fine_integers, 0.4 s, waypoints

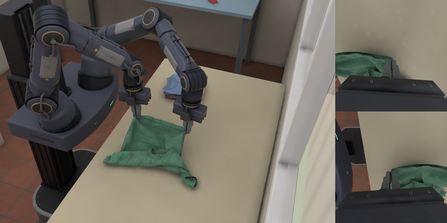R 354 -56 98, 5 0 -100, 100 7 5, 4. L 559 -64 98, -4 0 -100, 99 -13 -4, 3. Base. Camera 802 -975 996, -25 71 -65, 94 35 2
35368,-5591,9816,21131,22728,584,414,55879,-6448,9818,-23422,-20517,493,256,0,0,0

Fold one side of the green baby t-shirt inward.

35662,-7367,15084,19724,23939,517,646,55984,-5746,15087,-22151,-22077,202,0,-8,24,-1
